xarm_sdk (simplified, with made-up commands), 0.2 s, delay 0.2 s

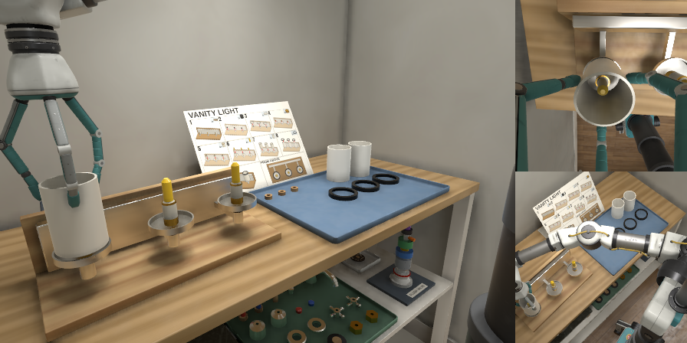R 571 222 202, 0 0 -100, -62 -78 0, 73, tips 0 -39 199, 39 23 199, -38 23 199. Base. Camera 36 349 369, 66 -69 -30, -73 -68 -3
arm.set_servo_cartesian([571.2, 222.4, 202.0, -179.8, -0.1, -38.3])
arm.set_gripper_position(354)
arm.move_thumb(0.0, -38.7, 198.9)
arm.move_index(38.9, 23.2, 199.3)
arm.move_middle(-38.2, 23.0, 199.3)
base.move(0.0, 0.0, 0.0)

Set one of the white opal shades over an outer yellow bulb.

arm.set_servo_cartesian([570.9, 223.4, 195.2, -179.8, -0.1, -38.3])
arm.set_gripper_position(281)
arm.move_thumb(0.0, -33.7, 197.9)
arm.move_index(15.8, 18.3, 195.3)
arm.move_middle(-15.5, 16.4, 195.3)
base.move(0.0, 0.1, 0.0)
